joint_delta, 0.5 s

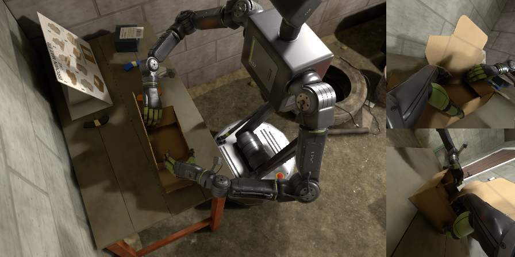R joints 42 47 -52 96 99 -43 -77, 513 -122 852, 44 28 -85, -3 95 30, 45, tips 15 20 124, 20 83 125, 4 77 125, -12 77 122, -28 79 110. L joints 17 39 -31 97 111 -33 -8, 475 79 875, -8 -91 -40, -94 20 -26, 82, tips 15 10 124, 21 -87 126, 5 -87 125, -7 -90 121, -29 -88 109. Torso joints 395. Base. Camera 613 589 1995, -18 -45 -87, -91 41 -2

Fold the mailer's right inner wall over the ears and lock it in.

R489523433584231617652490t501505499i501494500m500497500r500496500l500496500 L501500492491500495513498t500498501i500500500m499500500r495507501l502504501 B500500500
